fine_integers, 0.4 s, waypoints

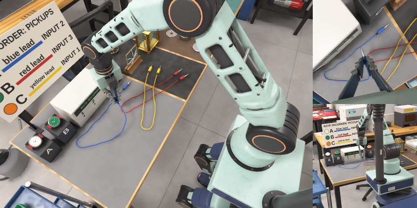R 571 10 79, 0 0 -100, -43 -90 0, 12. Base. Camera 171 332 745, 29 -47 -83, -87 -48 -3
57123,971,7871,30615,-6840,7,1175,0,0,0

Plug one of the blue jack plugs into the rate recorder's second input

59122,5594,6410,31399,-677,-61,0,-62,-28,4
